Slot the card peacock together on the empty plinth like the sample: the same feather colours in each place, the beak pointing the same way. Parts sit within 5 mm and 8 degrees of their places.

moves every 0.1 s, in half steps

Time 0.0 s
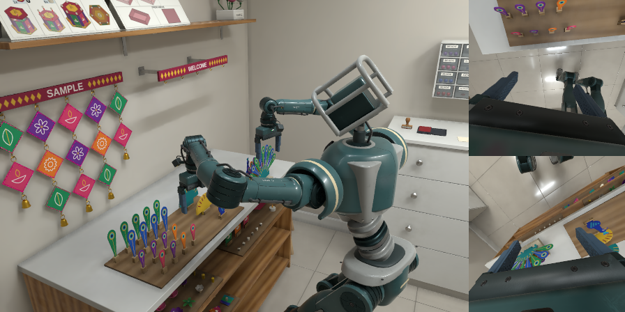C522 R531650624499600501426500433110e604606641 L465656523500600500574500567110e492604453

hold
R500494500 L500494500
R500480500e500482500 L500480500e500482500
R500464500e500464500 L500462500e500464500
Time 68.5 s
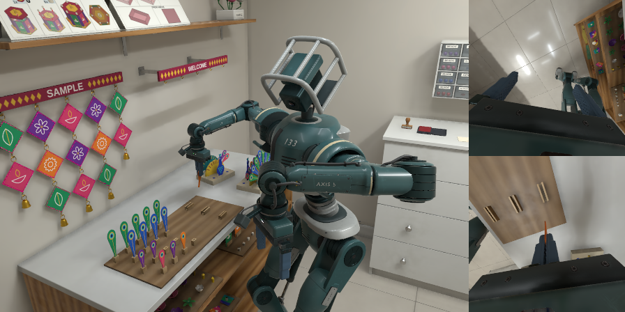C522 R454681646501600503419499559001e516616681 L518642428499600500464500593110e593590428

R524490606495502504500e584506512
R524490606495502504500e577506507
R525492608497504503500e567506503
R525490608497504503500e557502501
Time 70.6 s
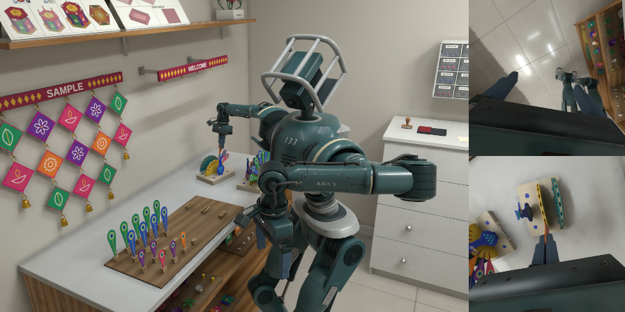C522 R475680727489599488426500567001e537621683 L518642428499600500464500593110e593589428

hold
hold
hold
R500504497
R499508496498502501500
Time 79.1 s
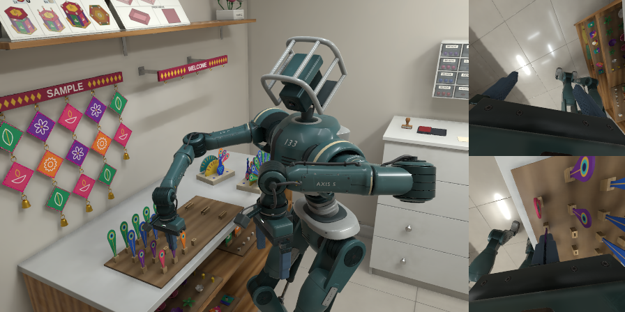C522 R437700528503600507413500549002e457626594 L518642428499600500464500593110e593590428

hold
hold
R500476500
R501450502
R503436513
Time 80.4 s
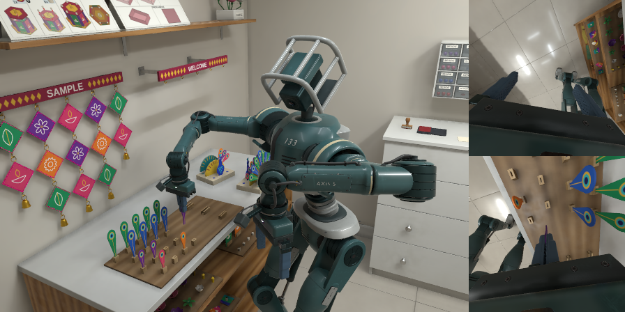C522 R444683567502600504415499553001e461615634 L518642428499600500464500593110e593589428

R520492612498504501500
R519490613498504501500
R520492615500504500500
R519494613500504500500
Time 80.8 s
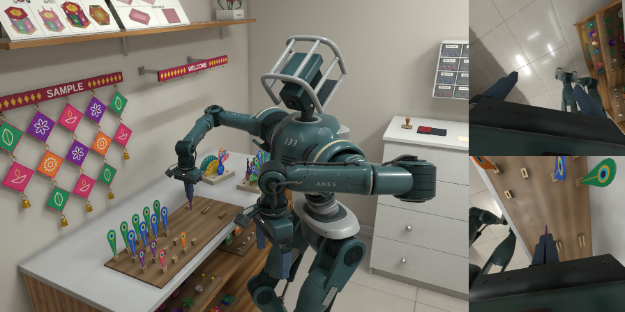C522 R448681591501600503417499555001e474614656 L518642428499600500464500593110e593589428

R518494611498504501500
R519494613498504501500
R520494612498504501500
R519496613500504500500
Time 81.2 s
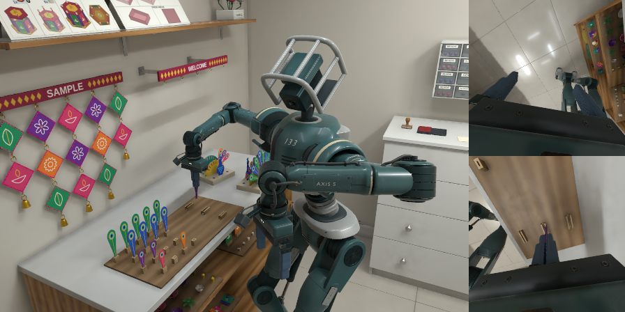C522 R452680615500600501418499558001e494615673 L518642428499600500464500593110e593589428

R518496611500506500500
R519496613498506501500
R519496613e605514529
R519496613498504501500e597514522
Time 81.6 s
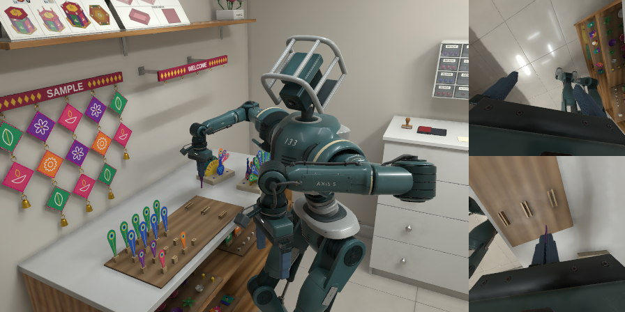C522 R456679638499600499420500560001e516617681 L518642428499600500464500593110e593589428

R518496611498504501500e584512512
R519494613500504500500
R518492611501504502500
R519494613501504502500
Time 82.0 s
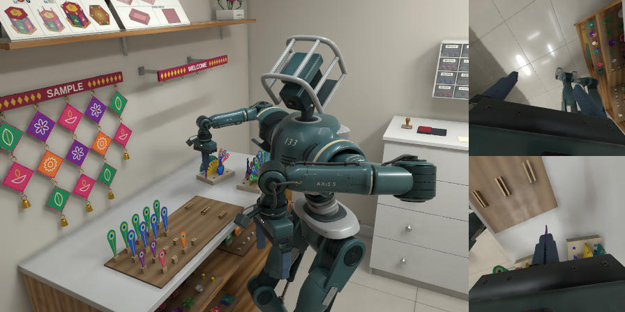C522 R460678662498600499422499563001e532619683 L518642428499600500464500593110e593589428

R519494613498504501500e547506498
R518494611498504501500e539510497
R519492613498504501500e529504497
R517490614498504501500e514500499
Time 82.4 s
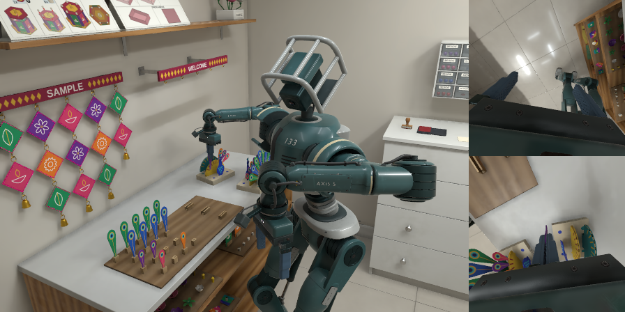C522 R464677686497600497424500565001e540620683 L518642428499600500464500593110e593589428

R517490614498504501500e507500499
R518490611e496498501
R518490611500504500500e486498501
R516490603501504502500e481498502
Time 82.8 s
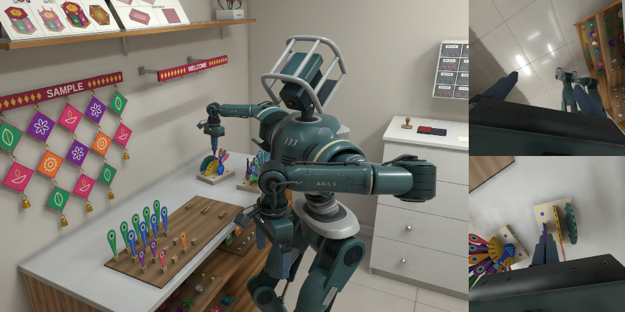C522 R467675707497600496426500567001e540619683 L518642428499600500464500593110e593589428

R512494588e474500503
R505508557500502500500
R498522527
R499520508
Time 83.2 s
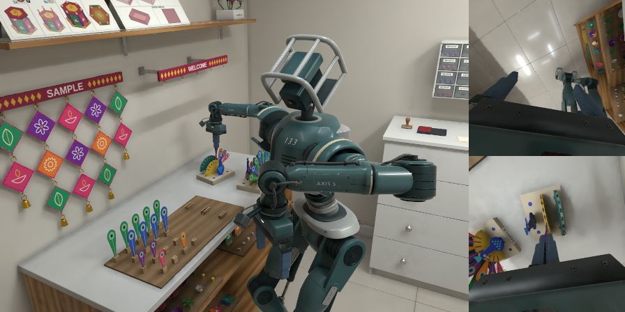C522 R469677720496600495427500568001e536620683 L518642428499600500464500593110e593589428

hold
hold
hold
hold
R499502498
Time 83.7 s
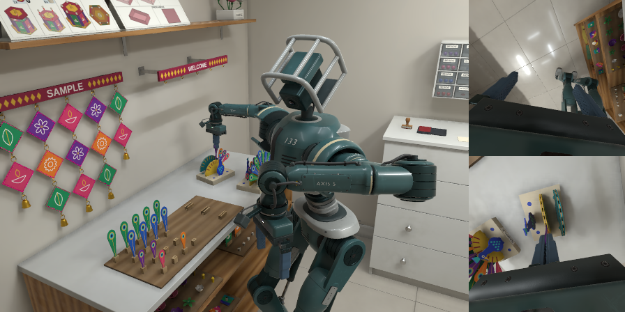C522 R469677720496600496427500568001e536620683 L518642428499600500464500593110e593589428

R500504497501500502500
R499508496
R500510497
R499512498
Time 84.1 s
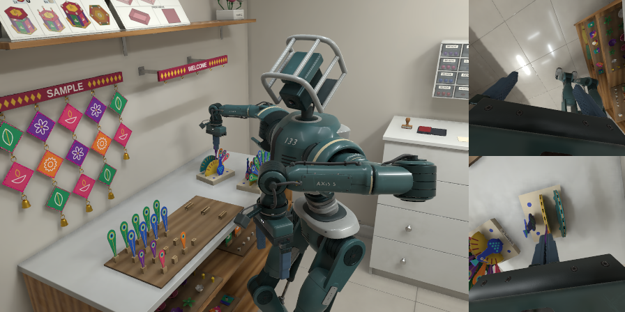C522 R469679719495600496427499568001e536620683 L518642428499600500464500593110e593589428

R499512498
R499512498
R499512498
R497512500
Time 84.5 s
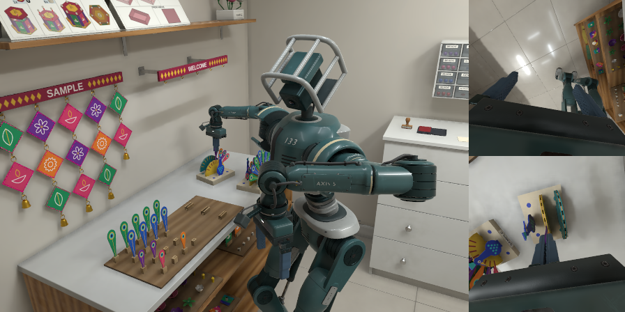C522 R468681719495600496427499568001e536620683 L518642428499600500464500593110e593589428

R499512498
R499512498
R499510498
R500510500
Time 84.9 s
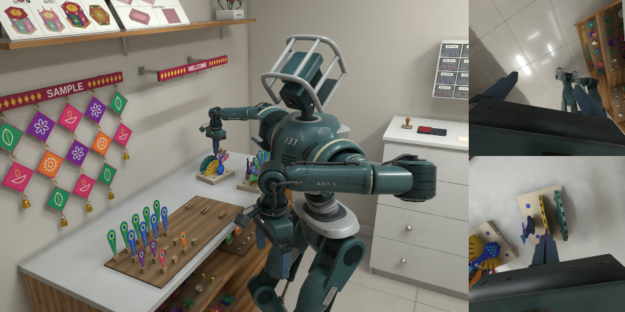C522 R468684719495600496427499568001e536621683 L518642428499600500464500593110e593589428

R500508500
R500506500500500500523
hold
hold
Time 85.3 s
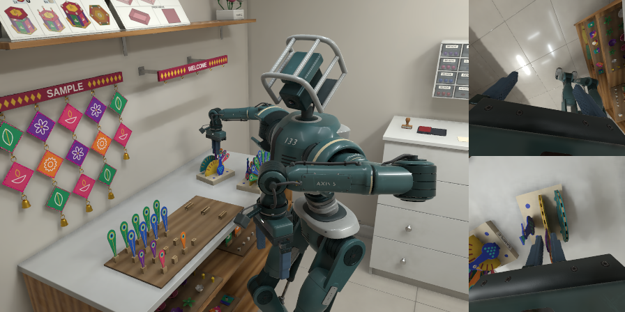C522 R468685719495600496427499568015e536621683 L518642428499600500464500593110e593589428

hold
hold
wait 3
R499478498
R495458494
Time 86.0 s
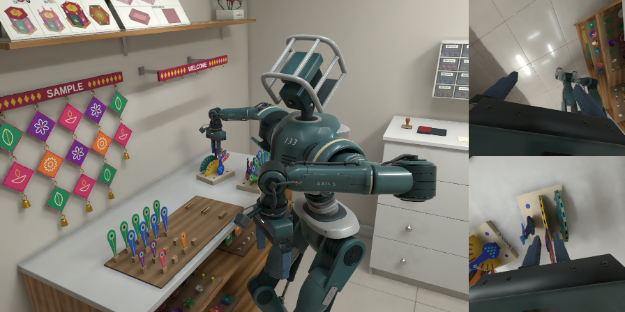C522 R468683719495600496427499568024e536620683 L518642428499600500464500593110e593589428

R479462473502498499500e491498502
R459480448502494499500
R447494422500492500500
R452502408500494500500
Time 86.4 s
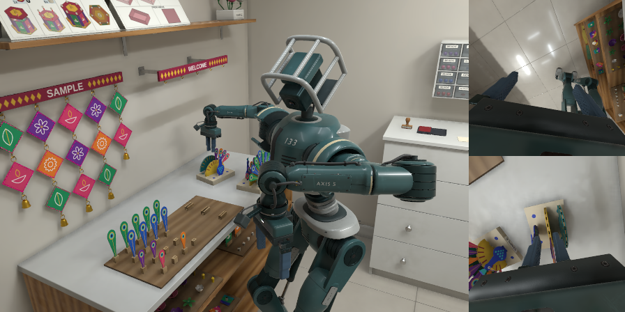C522 R461678709496600497424499566024e534620683 L518642428500600500464500593110e593589428

R462504398500494500500
R466504394e487502500
R471504393499496498500e482504499
R474504390499494498500e479504499
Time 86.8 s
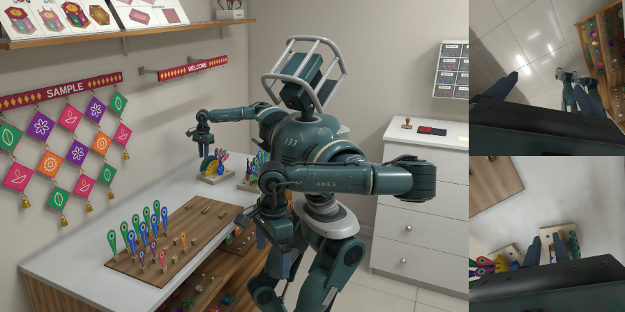C522 R453679687496600497422499563024e531619683 L518642428500600500464500593110e593589428

R475504389
R478504389498496501500
R481504390500496500500
R484502390500494500500
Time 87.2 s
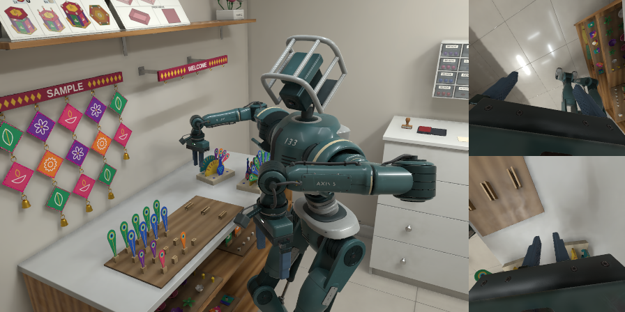C522 R449679664497600497420499560024e524618683 L518642428499600500464500593110e593589428

R484502390
R484504390497496500500
R485504392499496498500
R485502389500496500500
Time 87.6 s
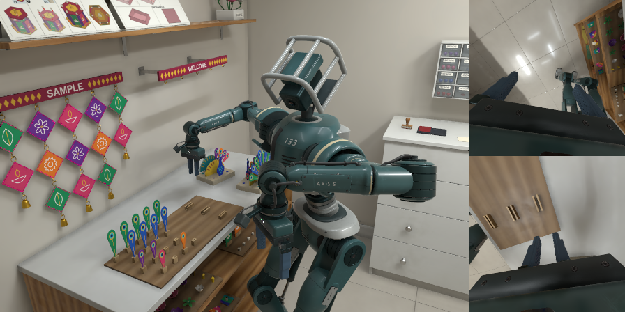C522 R445680641497600497418499558024e512616680 L518642428499600500464500593110e593589428

R487502388500496500500
R487504388500496500500
R485504389500496500500
R484504390498496501500e416490452 Le500500500
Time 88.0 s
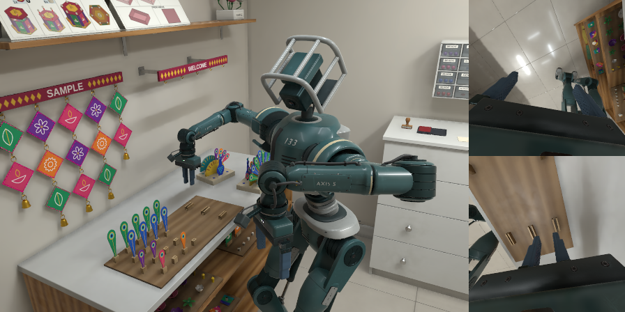C522 R442681617497600497417499555024e495615673 L518642428499600500464500593110e593589428

R484502390497496500500
R482502391500496500500
R482506391500496500500
R479506391500496500500
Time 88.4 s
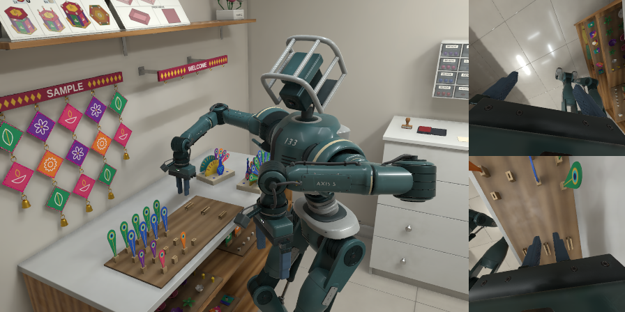C522 R439682594497600497415499553024e478614660 L518642428499600500464500593110e593589428

R478504389
R478504389500498500500
R477504391498496501500e444494404
R474506390
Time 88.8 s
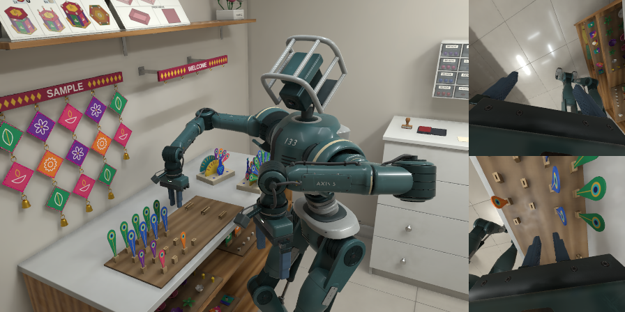C522 R435682573497600498414499551024e464613641 L518642428499600500464500593110e593589428

R471506393498496501500
R469506394
R465508395500498500500
R463510396500498500500
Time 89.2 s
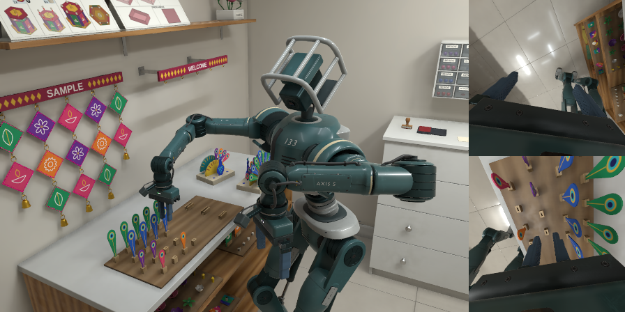C522 R429683551497600497413499550024e456615619 L518642428499600500464500593110e593589428

R460510402
R458512413
R470520440
R482526468
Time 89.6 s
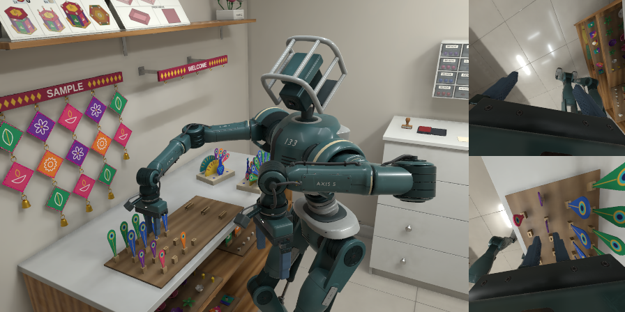C522 R421686530498600497413499549024e456618598 L518642428499600500464500593110e593589428

R491520492
R496508501
R498502501
hold
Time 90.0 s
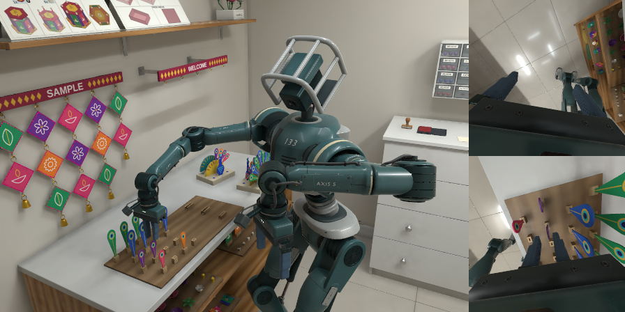C522 R419689529497600497413499549024e456620596 L518642428499600500464500593110e593589428

hold
hold
R498518501502500499500
R497538503
R498548501500500497500
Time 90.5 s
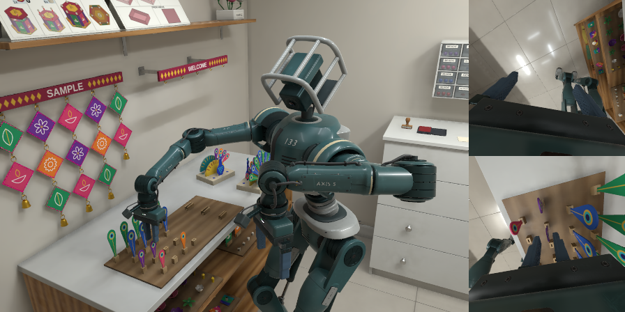C522 R419693529498600498413499549024e456622595 L518642428499600500464500593110e593589428

R498540501
R502530499
R499520498
R500512500
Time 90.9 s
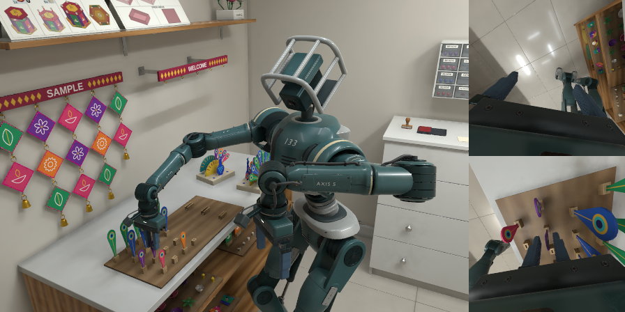C522 R419699529498600497413500549024e457626593 L518642428499600500464500593110e593589428

hold
hold
R500500500
R500500500500500500476
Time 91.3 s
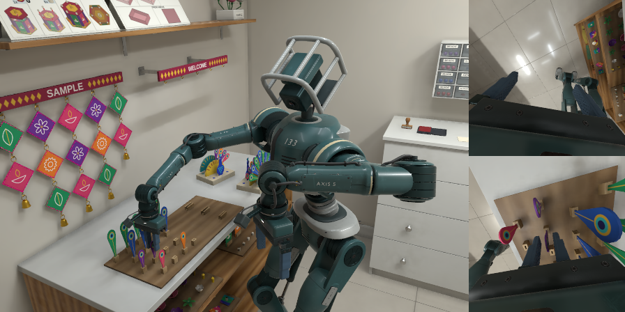C522 R419700529498600497413500549023e457626593 L518642428499600500464500593110e593589428

hold
hold
hold
hold
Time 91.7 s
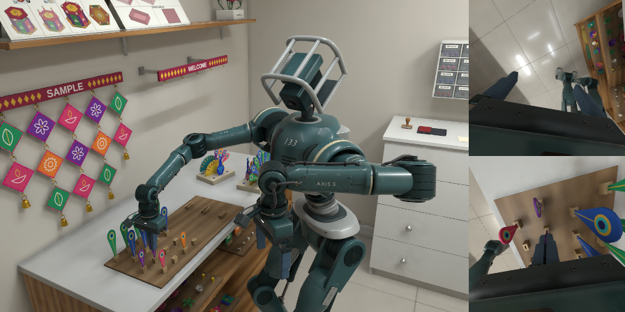C522 R419700529498600497413500549002e457626593 L518642428499600500464500593110e593589428

hold
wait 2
R500474500
R501450502
R504436515
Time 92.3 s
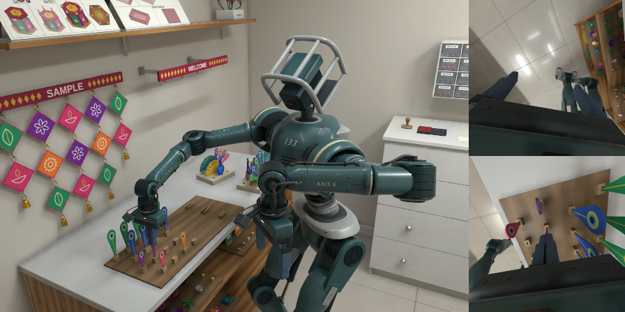C522 R419694529498600497413500549001e457624595 L518642428499600500464500593110e593589428

R511440532503502500500
R518454565
R528468593502504499500
R532478610502504499500
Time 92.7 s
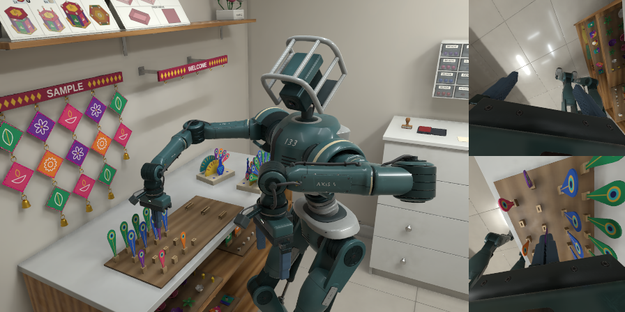C522 R424685544498600499414499551001e455617610 L518642428499600500464500593110e593589428

R532482613503504497500e515478611
R532486613503504497500e524480604
R532488613503504497500
R530490614503504497500
